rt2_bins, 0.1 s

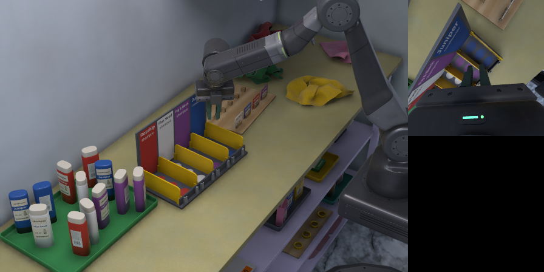R 583 168 155, 10 -11 -99, -75 -66 0, 14. Base. Camera -291 1509 1212, 46 -68 -58, -83 -56 0

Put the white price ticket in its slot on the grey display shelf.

0 129 109 126 131 130 114 222 128 128 128
